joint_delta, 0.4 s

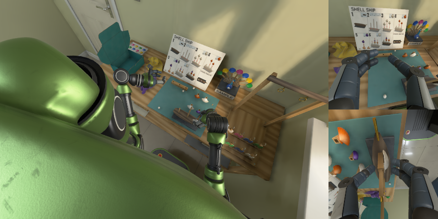R joints -29 -7 124 -6 -72 -145, 431 5 896, 2 32 -95, -100 -1 -3, 34, tips 0 -26 145, 12 25 147, -12 25 147. L joints 43 -6 134 77 -107 53, 482 316 1065, 88 -15 -46, -17 -99 0, 21, tips 0 20 145, 12 -19 147, -12 -18 147. Torso joints 621. Base. Camera 84 35 1605, 37 24 -90, 55 -84 0

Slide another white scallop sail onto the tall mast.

R498574590502335482499t500500500i500500500m500500500 Lt500500500i500500500m500500500 B500500500
